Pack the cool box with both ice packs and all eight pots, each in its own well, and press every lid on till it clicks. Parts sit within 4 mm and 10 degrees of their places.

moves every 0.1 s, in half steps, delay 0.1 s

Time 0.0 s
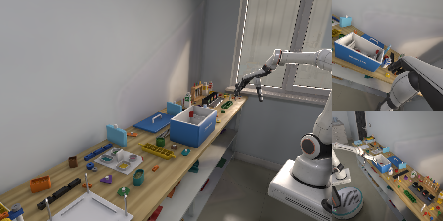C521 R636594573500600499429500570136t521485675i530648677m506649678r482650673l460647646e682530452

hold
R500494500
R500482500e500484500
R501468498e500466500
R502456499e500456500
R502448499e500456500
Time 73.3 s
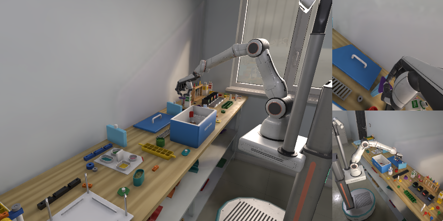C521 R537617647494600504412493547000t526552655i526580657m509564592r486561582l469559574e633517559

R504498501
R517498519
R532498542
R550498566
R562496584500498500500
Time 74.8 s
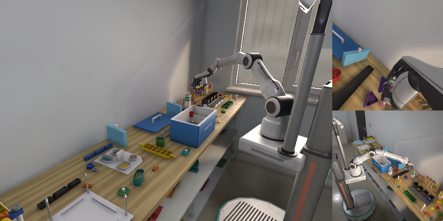C521 R578622704494600502409493542000t526552655i526580657m509564590r486561580l469559573e642546596

R535586545
R521590529
R507572512
R503552503
R499524498
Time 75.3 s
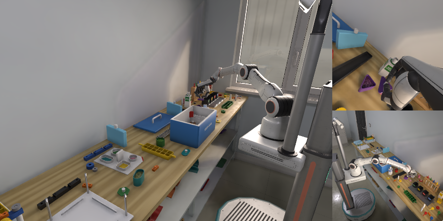C521 R585643713493600502409493541000t526552655i526580657m509564590r486561580l469559573e644560604

hold
R499496498
hold
R501498498500498500500
hold
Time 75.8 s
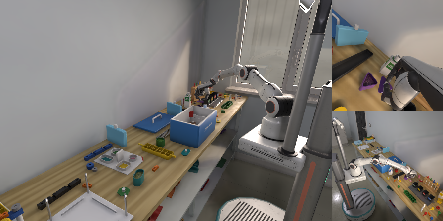C521 R585646713493600503409493541000t526552655i526580657m509564590r486561580l469559573e644561604

hold
Rt499506497m500500499r499501499l500500499
hold
hold
hold
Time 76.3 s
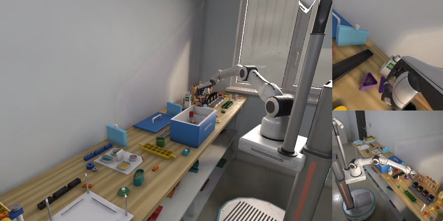C521 R585646713493600502409493540000t525552655i526580657m510564589r485561579l468559572e644561604

R499496496
hold
hold
hold
R485506471500504500500t501505497m500500502r500499501l501500502
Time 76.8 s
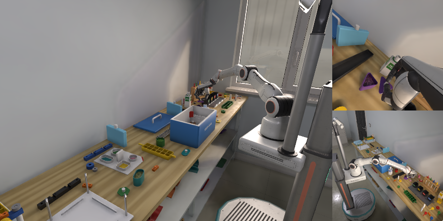C521 R585646713493600503409493540000t524552655i526580657m510564589r485562579l468559572e644561604

R473514447500508500500m500499504r500498503l502499503
R469518439500508500500m500499506r500498504l502498504
R476518452498508499500r500499504l501499504
R486518469m499499504r500499503
R494516484l501500502
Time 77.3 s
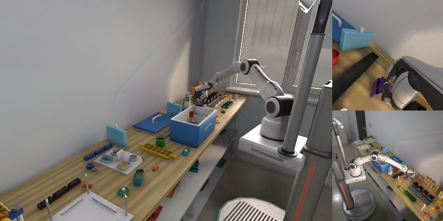C521 R579651702494600502412493546000t525552655i526580657m510563595r486559585l469557577e641549598

R500514494500500500500
R501512498
R501518498
R501526498
R501534498
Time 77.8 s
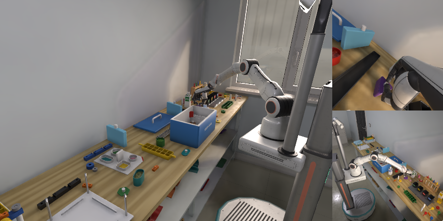C521 R578654701493600502412493546000t525551654i526580656m509562596r486559586l470557578e640550598

R501538496
hold
Rt500508499i501494499
R502514494
R502494494t500509499i501493499m500501500l500500499
R502482494
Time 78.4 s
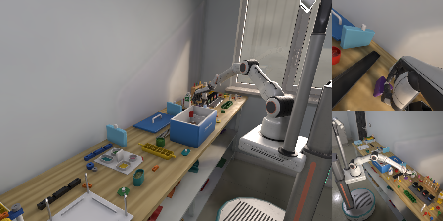C521 R578654701493600502412493546000t525551654i526580656m509562596r486559586l470557578e640550598

R501474496
R501476498t501505498i501494497l501500500
hold
hold
Rt501504498i501495497m500500502r500500502l501500501
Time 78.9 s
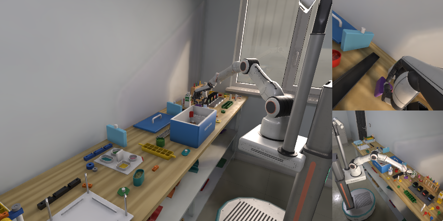C521 R578651701494600502412494546000t524552655i526580657m509562596r486559586l469557577e641548597

hold
R502492499i501496498m500500503l501499502
R501470498
R501440496500498500500m500500501
R500408494500490500500i500495498
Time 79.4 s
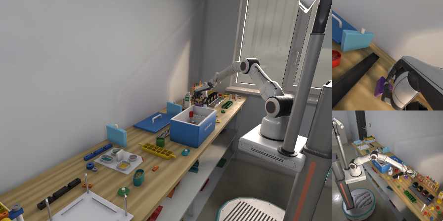C521 R578649701494600502412494546000t524552655i526580657m509562599r486559588l470556579e641547597

R499386487500484500500i501495497m500500499r500500499l500501499
R497378472500478500500t501505497i501494497m500500498r500500498l500501498
R495384453500476500500t501506497m500500497r500500497l500501498
R492400427500474500500t501507497i501493497m500500496r500501497l501501498
R485420404498472501500i501493496m500501496r500501497l501501498
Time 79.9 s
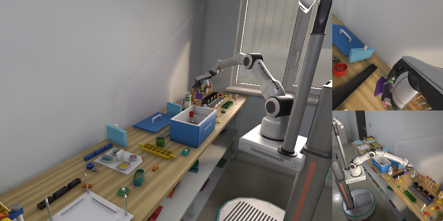C521 R577618694493600502405492530000t524551655i526579657m509562596r486559585l469557577e643534588

R482446387498470501500t501508496i501492496m500501497r500501497l500501498
R480470378496470499500t501509496i501492495m500501497r500501497l500501498
R480486372496468499500m500500497r499501497l500501498
R480496372496466501500m500500497l500501498
R482500372496466501500
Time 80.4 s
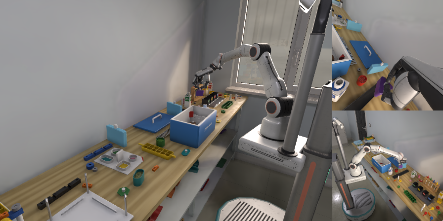C521 R572608663492600501400492503000t524551655i526579657m509563591r486560581l469559574e644520571

R480500372496466501500
R479500369496466501500m500501499r500501499l501500499
R480500372496466501500
R481500374496466501500
R480500372496466499500
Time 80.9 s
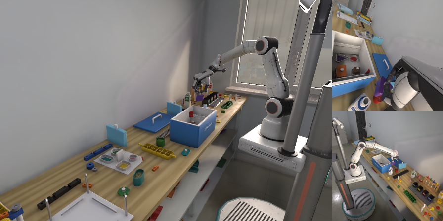C521 R566608630491600498404491473000t524551655i526579657m509564589r486561580l469559572e645512556

R481500370496468499500
R482500372496468501500
R482500372496470501500
R479500374496472501500
R480500372496472501500
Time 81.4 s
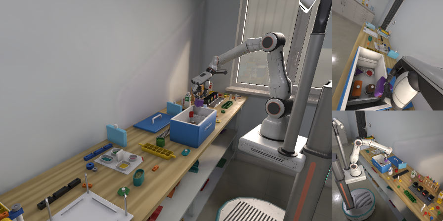C521 R560608596492600495416491447000t524551655i526579657m509564589r486561580l469559572e647507542

R482500372496474501500
R482500379496478501500
R485500392498482501500
R489502414498488501500
R492502440
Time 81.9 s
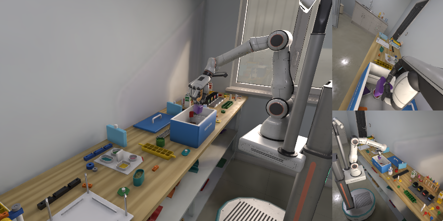C521 R555608565493600493428490431000t524551655i526579657m509564589r486561580l469559572e651505533

R497502468
hold
hold
hold
R502498501498500499500
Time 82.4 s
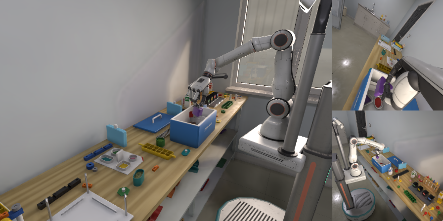C521 R554609559493599492429489430000t524551655i526579657m509564589r486561580l469559572e651505532

hold
hold
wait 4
R504500501
hold
R504500501
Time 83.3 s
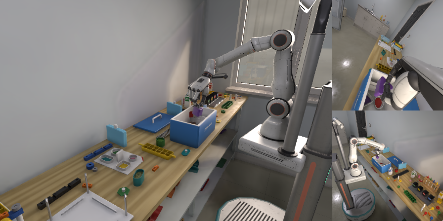C521 R554609559493599491429489431000t524551655i526579657m509564589r486561580l469559572e651505532

hold
hold
R502516501
R501538502500498500500
R501564502
R501578502501498502500
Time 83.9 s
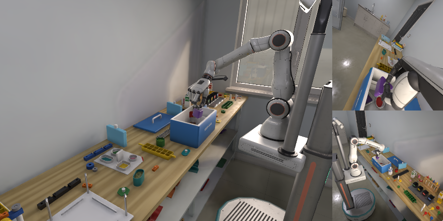C521 R554613559493599491429489430000t524551655i526579657m509564589r486561580l469559572e649505534

R502590501
R502594501
R502588499
R502574501
R504554501
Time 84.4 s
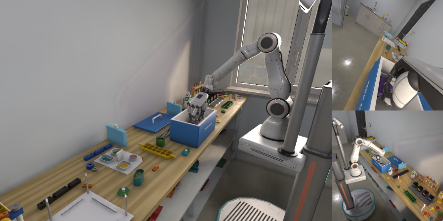C521 R554639559493599491430489429000t524551655i526579657m509564589r486561580l469559572e636510544

R504534499
R502514499
hold
R502496501500500500500
hold
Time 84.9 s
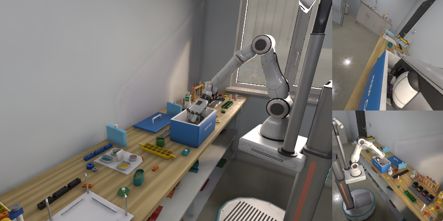C521 R554646559493599492430489429000t524551655i526579657m509564589r486561580l469559572e634511546

R502498501
hold
hold
R502500499
R502504499
R502508499
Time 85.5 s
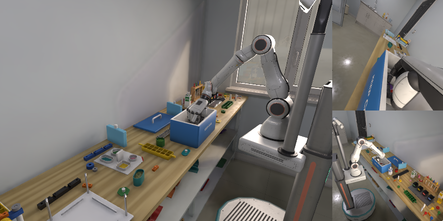C521 R554646559493599491430489429000t524551655i526579657m509564589r486561580l469559572e634512546

R502510501
R502508501
R502508501
R502510499
R502510499
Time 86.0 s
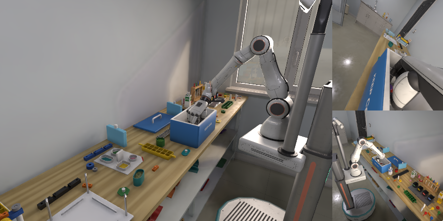C521 R554649559493599491430489429000t524551655i526579657m509564589r486561580l469559572e632513548

R502508501
R502498501
hold
hold
hold
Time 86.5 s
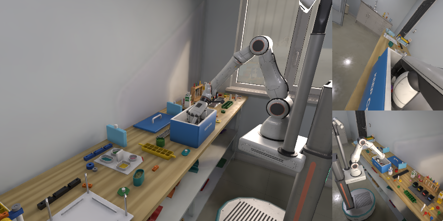C521 R554649559493599491430489429000t524552655i526580657m509564589r486561580l469559572e632513548

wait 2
Rt501507497i501492496
Rt501503499i501497499
Rt500499500i500501500
hold
Rt500498500i500502500
Rt500497500i500503500
Rt500495500i499505500m500500501r500500501l500500501
Rt500494500i499508499m500499507r500498506l500500504
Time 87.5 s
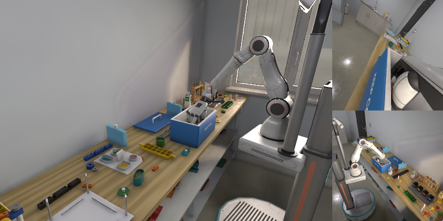C521 R554649559493599492430489429005t524548655i526584657m509564589r486561580l469559573e632513548

Ri499507499m500499508r500498505l500499505
Ri499503500m500500508r500498509l501498505
Rm500500508l502496506
R502498499i500499500m500500503r500499507
R501496498i500499500m500500503r500500503l501498504
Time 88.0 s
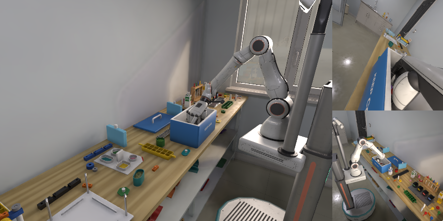C521 R554649559493599491430489429012t524544655i525590657m509563601r486558591l470555582e632513548

R500476500m500500503r500500502
R499448504i500499500r500500501l500500502
R496420522l500501501
R490402543m500499502
R482408570499506502500
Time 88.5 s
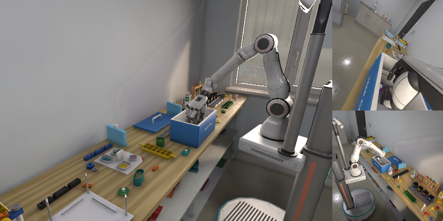C521 R552634564492599492430489429011t524544655i525590657m509562604r486558593l470555584e638509543

R476428593503514503500
R471454610507522504500
R467474615509530505500t500501500i500498500
R466488619512536508500t500501499i500498499
R466496619514538508500t500501500i500499500
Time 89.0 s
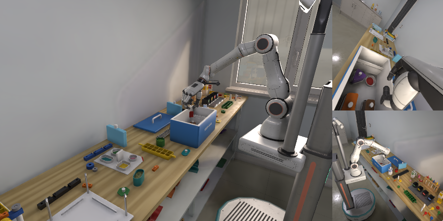C521 R545622589488599498418489443010t524544655i525589657m509562605r486558593l470556584e639510547

R467498617517538507500t500501499i500498499
R465500617519538507500t501504498i501495498m500500497r500500497l501500498
R463498616519536507500t500501500i500499500m499500500r500500501l501500500
R466498613517532505500t500501500i500499500r500500501
R472498598513524504500t500499501i500502501m500500502
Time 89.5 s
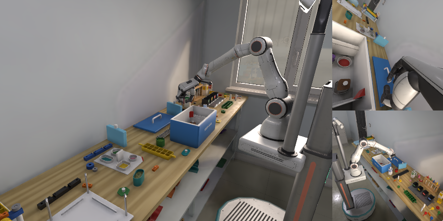C521 R534622625486598517404491474006t525547654i525586656m509562605r486557593l470555584e633515557

R479500573510516503500l500500501
R489500540508510502500
R496498513
hold
hold
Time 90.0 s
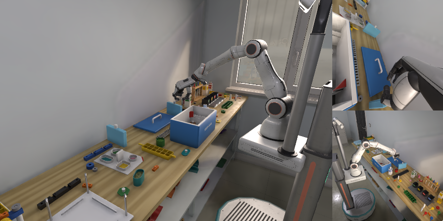C521 R531622636487597522402491482007t525546654i525587656m509562605r486558594l470555585e631518560

hold
hold
B500498500
B502492500
B504483500
B506472500
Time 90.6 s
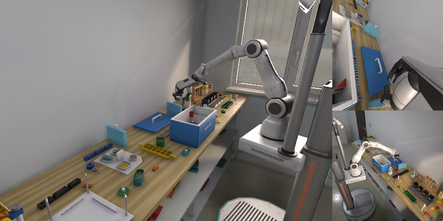C521 R532622637487597523402491482007t525546654i525587656m509562605r486558594l470555585e633518563

B507462500
B509453501
B511446501
B512441500
B513437500
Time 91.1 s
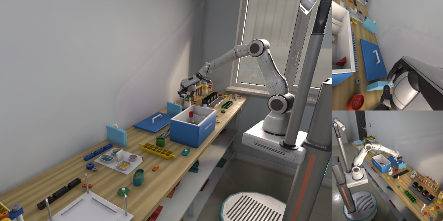C521 R544622655487597522402491481007t525546654i525587656m509562605r486558594l470555585e644518579

B514434500
B514434500
B513435500
B512437501
B512442501
